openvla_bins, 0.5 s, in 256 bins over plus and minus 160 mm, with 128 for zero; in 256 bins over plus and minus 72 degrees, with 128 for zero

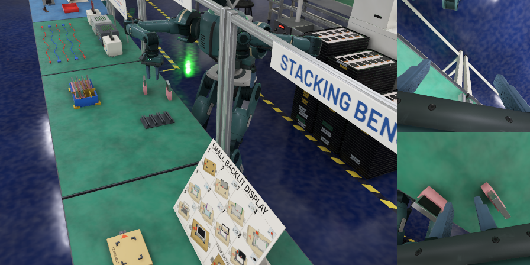R -244 -297 1976, -2 84 55, -97 -16 21, 36. L 187 -232 1676, 0 83 55, 84 30 -46, 110. Base. Camera 960, 0 -83 -55

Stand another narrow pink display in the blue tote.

184 133 121 128 87 101 84 128 128 128 128 128 128 255 128 128 128
